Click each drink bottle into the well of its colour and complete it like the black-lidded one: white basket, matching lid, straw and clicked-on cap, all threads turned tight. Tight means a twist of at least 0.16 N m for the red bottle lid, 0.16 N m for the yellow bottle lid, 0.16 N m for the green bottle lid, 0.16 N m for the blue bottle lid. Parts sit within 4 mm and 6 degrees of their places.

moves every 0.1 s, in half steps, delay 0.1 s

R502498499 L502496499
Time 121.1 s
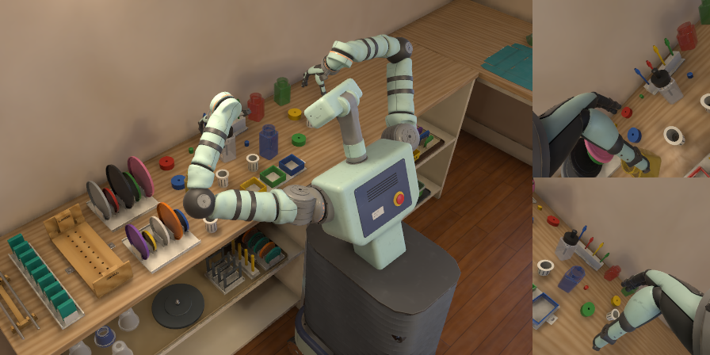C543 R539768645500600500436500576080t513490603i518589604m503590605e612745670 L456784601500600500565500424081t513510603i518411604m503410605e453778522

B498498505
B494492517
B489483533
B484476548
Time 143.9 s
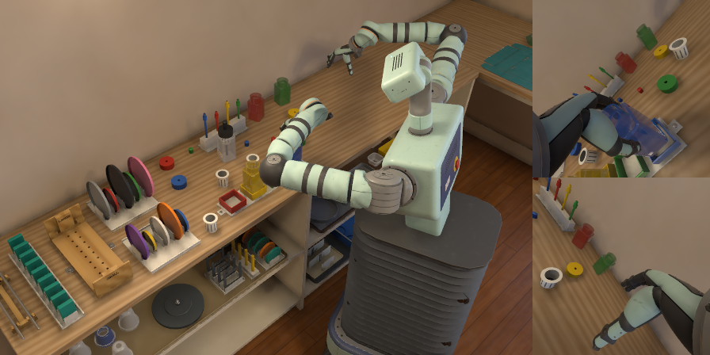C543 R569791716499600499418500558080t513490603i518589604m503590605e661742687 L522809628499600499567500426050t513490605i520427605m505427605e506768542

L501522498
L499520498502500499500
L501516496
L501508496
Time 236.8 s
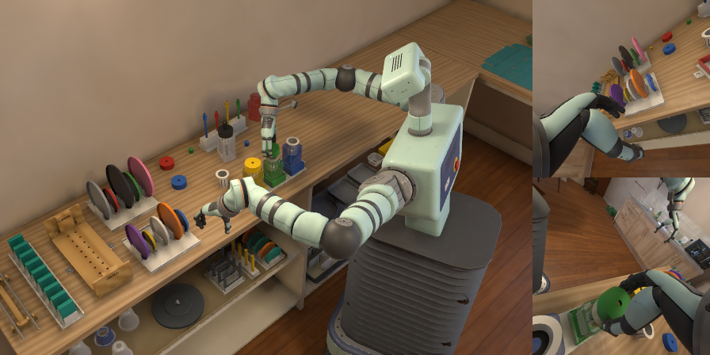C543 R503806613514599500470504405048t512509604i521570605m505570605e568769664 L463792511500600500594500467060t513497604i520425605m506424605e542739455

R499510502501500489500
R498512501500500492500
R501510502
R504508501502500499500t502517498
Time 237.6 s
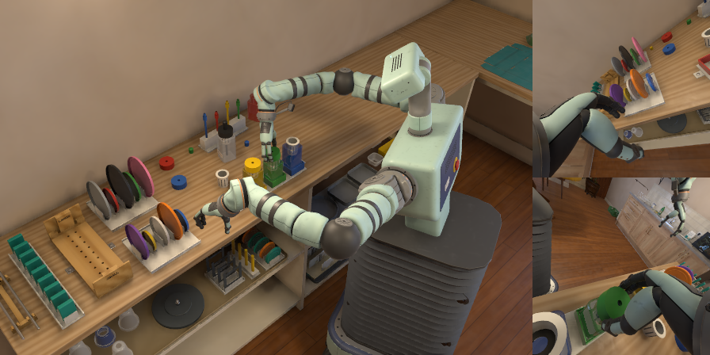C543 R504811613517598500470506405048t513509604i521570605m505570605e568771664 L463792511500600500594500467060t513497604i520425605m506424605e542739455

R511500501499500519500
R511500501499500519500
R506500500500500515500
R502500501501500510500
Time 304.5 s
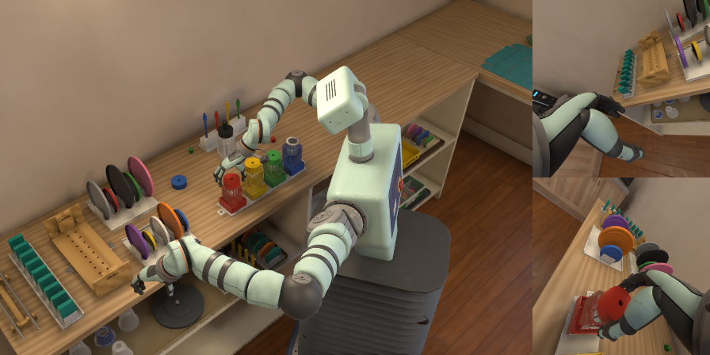C543 R471813582500600501408500460064t512501605i520578605m505578605e529769657 L430792458500600500599500484060t513497604i520425605m506424605e517739417

R501496502498402501500
R501498502498404501500
R500498500500404500500
R502496499500414500500t500505500i500495500m500495500
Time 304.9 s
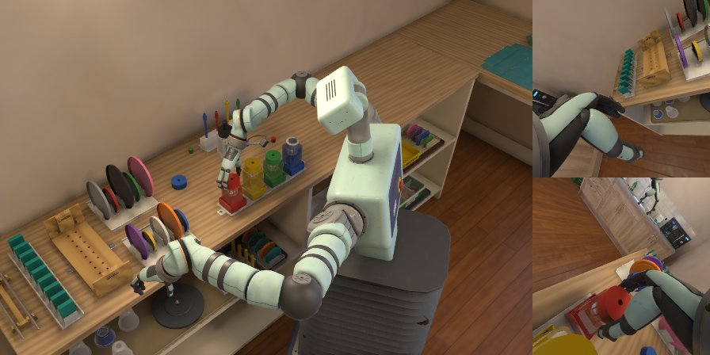C543 R470813582500600500459500409064t512501605i520578605m505578605e528772655 L430792458500600500599500484060t513497604i520425605m506424605e517739417

R504496499498430501500
R504496499498454501500i500495500m500495500
R502498501500480500500t500504500i500495500m500495500
Rt500504500i500495500m500495500
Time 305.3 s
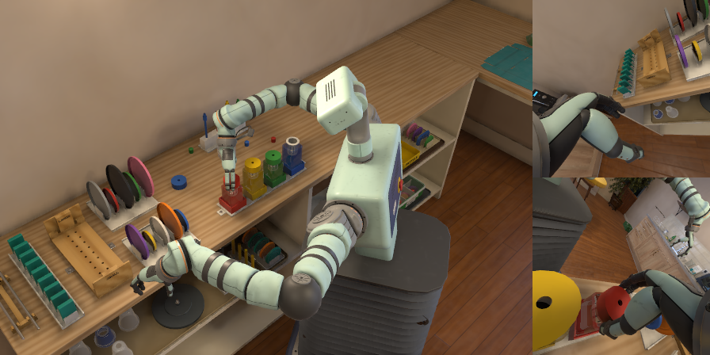C543 R470813582500600499503499400055t513505605i520572605m505573606e523775651 L430792457500600500599500484060t513497604i520425605m506424605e517739417

Rt500504500i500495500m500495500
R502496501500512500500t500499500i499500500m501500500
R502496501500534500500t501507500i499497500m500497499
R503498503502560499500t501515499i499493500m500494499
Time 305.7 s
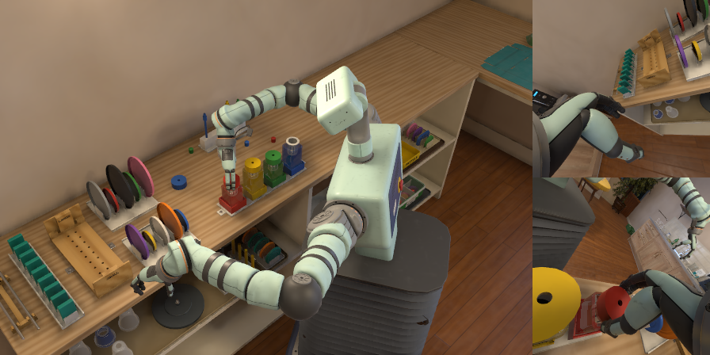C543 R470813582500600499496499400051t512506605i520571605m505570606e525774653 L430792457500600500599500484060t513497604i520425605m506424605e517739417

R503498503500580500500t502521498i499490499m500491498
R504498501500592500500t502519498m500491498e528480523
R504498501500596500500t502520497i499489499m500489498
R504498499498596501500
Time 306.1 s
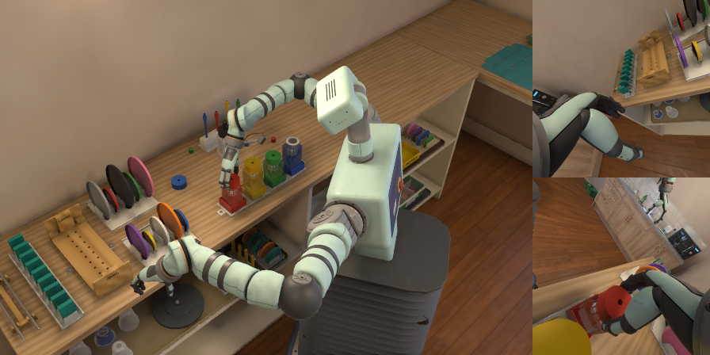C543 R470813582501600500439501421048t511509605i520570605m505569605e530769657 L430792457500600500599500484060t513497604i520425605m506424605e517739417

R504498499498596501500
R502498499500596500500t504520497
R502498499500596500500
R502496499501576502500
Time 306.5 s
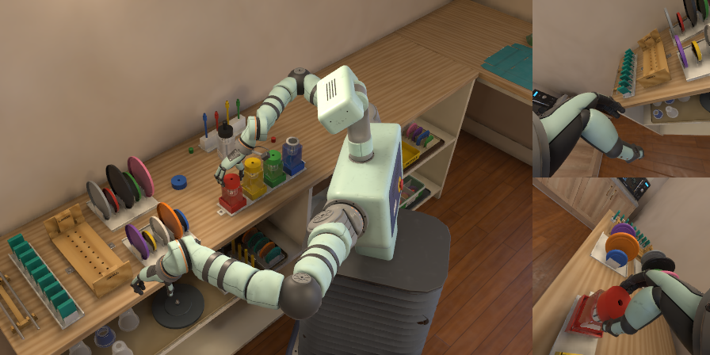C543 R470813582501600499402500482047t511509605i520569605m505569605e525764653 L430792458500600500599500484060t513497604i520425605m506424605e517739417

R501496498502536501500
hold
hold
R502498499499542498500
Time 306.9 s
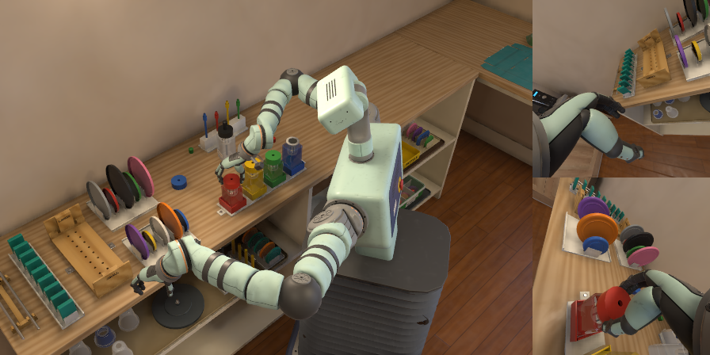C543 R470813582500600500400500507047t511508604i520569605m505568605e522763650 L430792458500600500599500484060t513497604i520425605m506424605e517739417

R502498499499580498500
R501498498502576499500
R501498498502558499500
R502498499502532499500
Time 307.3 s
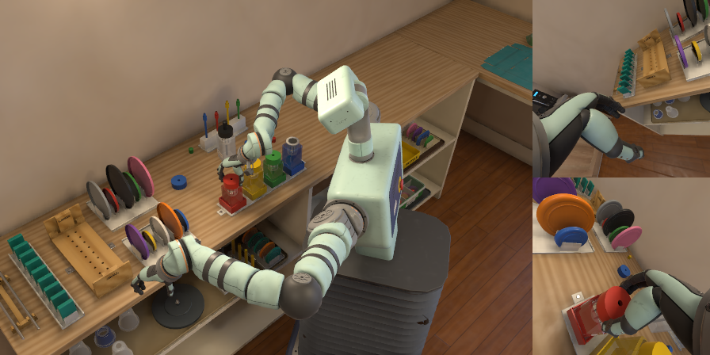C543 R470813582500600499414500552047t511508604i520569605m505568605e513755639 L430792457500600500599500484060t513497604i520425605m506424605e517739417

R502496499502512499500t506521497m499491498
hold
hold
Rt504516499i500493500m500493499
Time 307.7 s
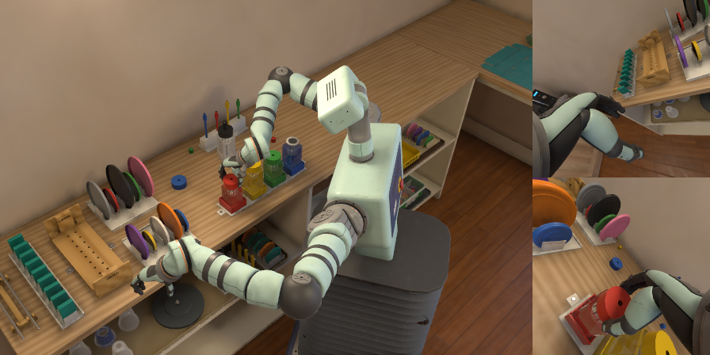C543 R471813582500600499420500560047t512508605i520569605m504568605e512753638 L430792458500600500599500484060t513497604i520425605m506424605e517739417

R499498498500504500500t501505500i500497500m500498500
R499498498500506500500t499499500i500501500m500501500
R502498499502500499500t500499500m500501500
R502498499502476499500t501499500i500502500m500502500
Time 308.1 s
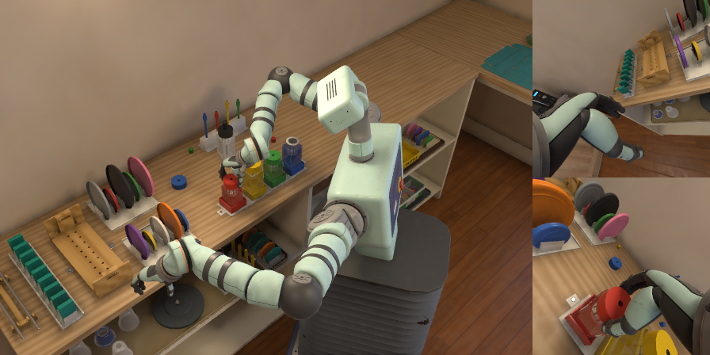C543 R470813582499600499421500562050t510507604i520570606m504569605e512753637 L430792457500600500599500484060t513497604i520425605m506424605e517739417

R502498499500448500500t501498500i500502500m500502500
R502498501500424500500t501495500i500506500m501506500
R503498503500410500500t501494500i500506500m501508500
R503496503500404500500t501496500m501506500
